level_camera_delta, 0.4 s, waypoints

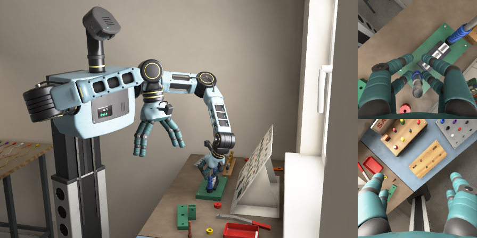R -64 389 1121, 9 98 -15, -83 0 -55, 112, tips 19 -66 131, 19 66 131, -19 66 131, -19 -66 131. L 112 699 1655, -28 84 47, 86 0 51, 13, tips 19 15 131, 19 -15 131, -19 -15 131, -19 15 131. Base. Camera 1581, 0 26 96, 100 2 0

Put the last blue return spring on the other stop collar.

R501500500t500500500i500500500m500500500r500500500 L501500499500500500531t500516500i500484500m500493497r500506497 B500500500
